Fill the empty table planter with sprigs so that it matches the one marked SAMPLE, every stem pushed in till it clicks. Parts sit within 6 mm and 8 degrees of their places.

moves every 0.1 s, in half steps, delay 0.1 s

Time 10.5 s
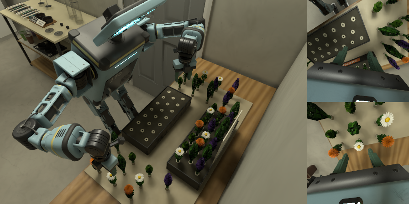C548 R453708340500600500579500439060e381671361 L540693463500600500598500520060e564655534

L505526569500544500500
L505528569501544502500
L507530568501544502500
L507528568500544500500
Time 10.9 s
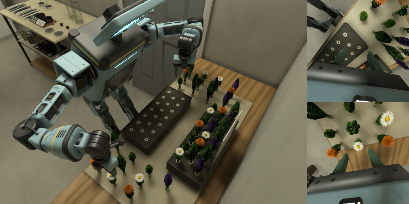C548 R453708340500600500579500439060e381671361 L541699478500600500599500487060e565660550

L505526569500544500500
L505524569500544500500
L506522561501540502500
L506520551501534502500
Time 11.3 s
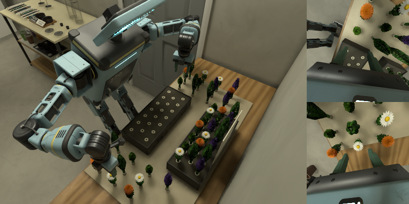C548 R453708340500600500579500439060e381671361 L543705493500600499590500456060e561665566

L505516536502524499500
L503510523502514499500
L500506510500506500500
L500502503500502500500
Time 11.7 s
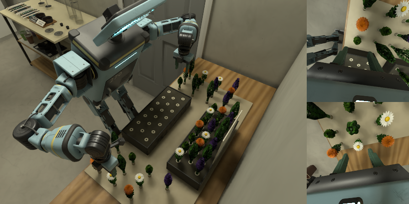C548 R453708340500600500579500439060e381671361 L544708501500600500580500440060e558667576

hold
hold
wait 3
R502502499 L500502500
R502506499 L500508500
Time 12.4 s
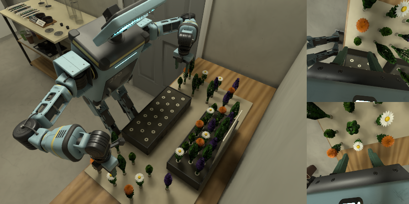C548 R453708340500600500579500439060e381671361 L544708502500600500579500439060e558667576

R502524499 L500528500
R500546497 L500550500e498510507
R499568496 L500570500
R498576497 L502580499
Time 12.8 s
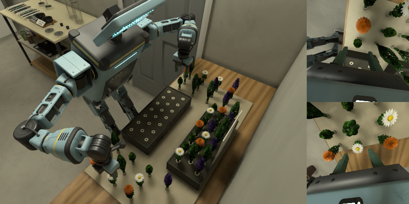C548 R453715339500600500579500439060e381673361 L544716502500600500579500439060e557669577

R499570498 L501574502
R500560500 L501562502
R500542500 L501544502
R498528501 L500528500
